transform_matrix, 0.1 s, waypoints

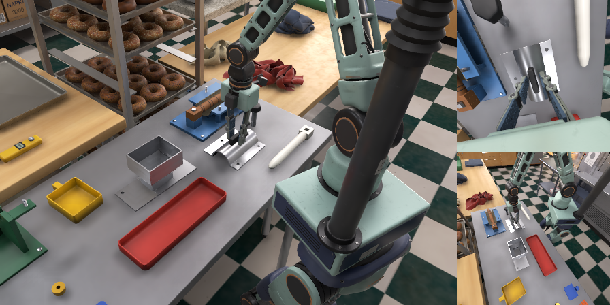R 412 64 57, -1 0 -100, -93 -36 1, 30. Base. Camera -368 606 822, 63 -41 -66, -52 -86 5
matrix: 0.359 -0.933 -0.006 0.412 -0.933 -0.359 0.001 0.064 -0.003 0.006 -1.000 0.057; gripper: 0.030
base: 0.000 0.000 0.000

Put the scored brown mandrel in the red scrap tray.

matrix: 0.360 -0.933 -0.003 0.412 -0.933 -0.360 0.005 0.064 -0.006 0.001 -1.000 0.061; gripper: 0.054
